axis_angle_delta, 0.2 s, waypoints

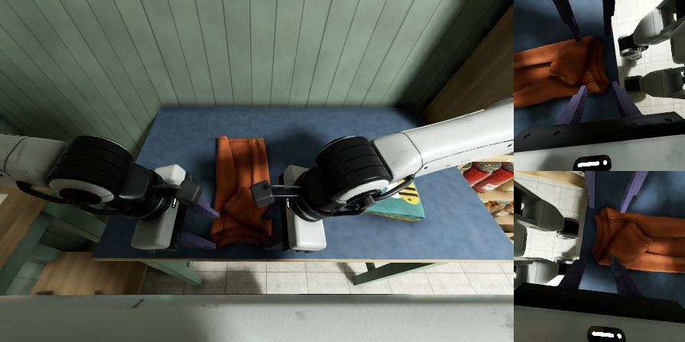R 288 -24 53, 6 31 -95, 100 -1 6, 53. L 291 101 53, 7 -31 -95, -100 1 -7, 56. Base. Head 0 54. Camera 143 0 479, 58 0 -81, 0 -100 0

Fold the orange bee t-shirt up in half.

right position: -0.1 0.3 -0.3; rotation: 0.04 -1.00 0.05 0.5
left position: -0.1 -0.1 -0.3; rotation: 0.06 -1.00 -0.08 0.3
base: 0.0 0.0 0.0
